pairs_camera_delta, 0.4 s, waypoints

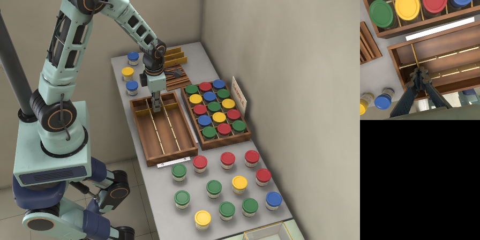R -90 -51 1488, -1 66 75, 28 72 -63, 2. Base. Camera 1130, 0 -66 -75

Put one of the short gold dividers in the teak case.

position x=+0 y=+3 z=+4 rotation rx=+0.0 ry=+0.4 rz=-0.3 grip=-2
